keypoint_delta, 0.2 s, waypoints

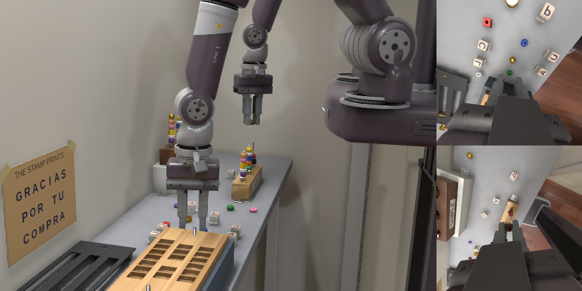R 96 251 1366, 0 100 1, 96 0 30, 16. L -40 369 911, 0 100 1, 100 0 -1, 26. Base. Camera 424, 1 23 97, 100 -2 0

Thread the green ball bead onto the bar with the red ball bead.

R506511493505500499496500498 L500500500 B500500500
